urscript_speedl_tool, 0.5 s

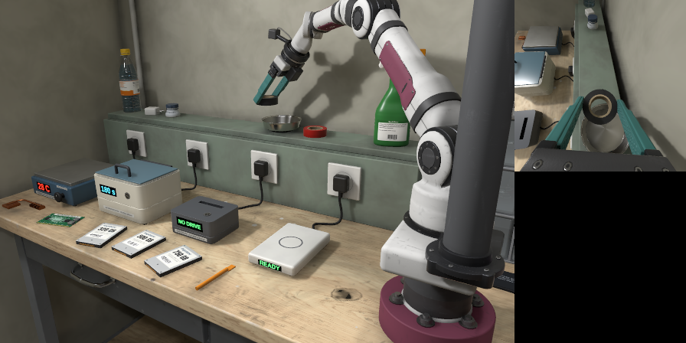R 21 190 1183, -47 76 45, 69 0 72, 61. Camera 470, -1 33 95, 100 3 0

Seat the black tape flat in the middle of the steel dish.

speedl(in_tool([-0.086, 0.036, 0.009, -0.10, 0.00, 0.13]), a=5)
rq_move(96)
